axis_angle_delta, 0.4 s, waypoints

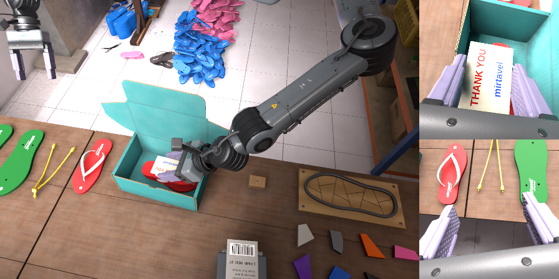R 599 -407 232, 56 32 -77, 49 -87 0, 78. L 644 59 141, 15 -75 -64, -98 -20 0, 55. Base. Camera 918 326 804, -50 -26 -83, -46 89 0

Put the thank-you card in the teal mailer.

right position: 0.1 0.0 0.0; rotation: 0.66 -0.03 -0.75 0.5
left position: -0.6 -4.3 -1.5; rotation: -0.05 -0.05 1.00 2.8; gripper: 5.2
base: 0.0 0.0 0.0
